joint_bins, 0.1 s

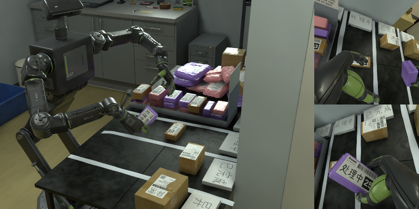R joints 52 37 -61 102 68 -56 85, 485 -11 161, -26 79 -56, 88 -5 -48, 63, tips 16 10 124, 23 89 128, 6 86 125, -10 43 56, -22 42 51. L joints 55 82 -62 115 99 -42 70, 444 249 235, -4 -84 -54, -85 -25 45, 88, tips 15 5 124, 24 -98 126, 7 -99 125, -10 -40 66, -21 -39 60. Torso joints 413. Base. Camera 1407 -1339 1073, -47 76 -45, 85 52 -2

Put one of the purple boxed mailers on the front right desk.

131 127 124 126 122 125 120 127 128 128 128 128 128 128 128 128 128 128 128 128 128 128 128 128 134 129 127 128 125 115 235 128 128 128 128 128 128 128 128 128 128 128 128 128 128 128 128 128 128 128
